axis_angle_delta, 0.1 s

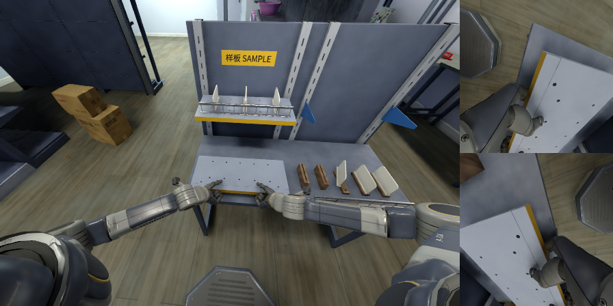R 493 -94 55, 82 52 -22, -18 -12 -97, 12, tips 15 37 123, 22 64 123, 7 65 124, -10 40 60, -21 39 54. L 492 85 53, 82 -53 -23, 20 -12 97, 11, tips 14 -34 123, 22 -61 123, 6 -59 125, -9 -40 58, -21 -40 52. Base. Camera 111 7 685, 67 6 -74, 8 -100 0

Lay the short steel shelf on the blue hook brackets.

right position: -0.1 0.1 0.3; rotation: -0.06 -0.99 0.14 3.5; gripper: 0.0; thumb: 0.5 3.5 -2.0; index: -0.1 -0.9 -0.2; middle: -0.1 -1.5 -0.7; ring: 0.0 0.1 -0.3; little: 0.0 0.1 -0.2
left position: 0.0 0.0 0.3; rotation: 0.22 -0.96 -0.14 3.5; gripper: 0.0; thumb: 0.6 -3.6 -1.9; index: -0.1 0.8 -0.3; middle: -0.1 1.6 -0.8; ring: -0.1 -0.1 -0.1; little: 0.0 0.0 0.0
base: 0.0 0.0 0.0
